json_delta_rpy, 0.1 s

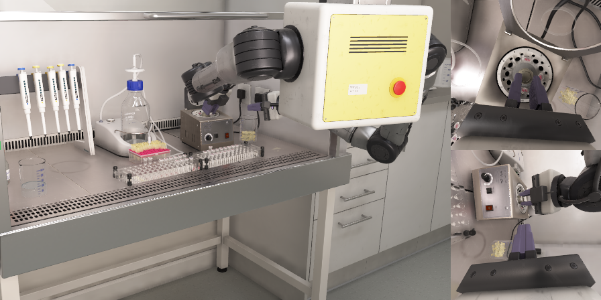R 629 -43 167, 73 66 -17, 13 11 98, 0. L 748 76 142, 49 18 -85, 37 -93 2, 18. Base. Camera -1080 781 550, 89 -37 -28, -38 -92 3

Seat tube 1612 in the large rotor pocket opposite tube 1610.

{"left": {"position": {"x": 0.1, "y": 0.1, "z": -1.2}, "grip": 0.16}}
